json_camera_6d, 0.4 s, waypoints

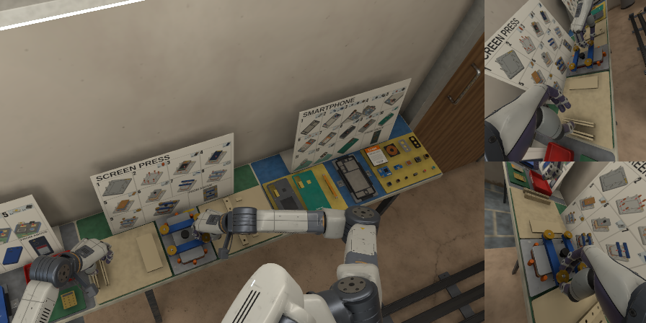R -111 236 1417, -8 52 85, -92 -37 13, 18, tips 8 31 123, 24 64 125, 7 65 125, -9 41 57, -22 41 52. L -401 293 1288, -8 51 86, -52 71 -47, 26, tips 15 -26 124, 24 -68 125, 7 -67 125, -10 -41 66, -21 -39 59. Base. Camera 1404, 8 -51 -86
{"right": {"position": [-0.111, 0.236, 1.417], "rotation": [-0.382, 0.773, -0.506, -0.920, -0.369, 0.132], "gripper": 0.018, "thumb": [0.008, 0.031, 0.123], "index": [0.024, 0.064, 0.125], "middle": [0.007, 0.065, 0.125], "ring": [-0.009, 0.041, 0.057], "little": [-0.022, 0.041, 0.052]}, "left": {"position": [-0.401, 0.293, 1.288], "rotation": [0.850, 0.484, -0.208, -0.521, 0.710, -0.475], "gripper": 0.026, "thumb": [0.015, -0.026, 0.124], "index": [0.024, -0.068, 0.125], "middle": [0.007, -0.067, 0.125], "ring": [-0.010, -0.041, 0.066], "little": [-0.021, -0.039, 0.059]}, "base": [0.000, 0.000, 0.000]}

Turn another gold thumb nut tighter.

{"right": {"position": [-0.111, 0.236, 1.416], "rotation": [-0.665, 0.611, -0.429, -0.742, -0.603, 0.292], "gripper": 0.003, "thumb": [0.023, 0.064, 0.108], "index": [0.021, 0.047, 0.118], "middle": [0.005, 0.047, 0.117], "ring": [-0.010, 0.043, 0.056], "little": [-0.022, 0.042, 0.051]}, "left": {"position": [-0.401, 0.293, 1.288], "rotation": [0.850, 0.484, -0.208, -0.521, 0.709, -0.475], "gripper": 0.026, "thumb": [0.015, -0.026, 0.124], "index": [0.024, -0.068, 0.125], "middle": [0.007, -0.067, 0.125], "ring": [-0.010, -0.041, 0.065], "little": [-0.021, -0.039, 0.059]}, "base": [0.000, 0.000, 0.000]}
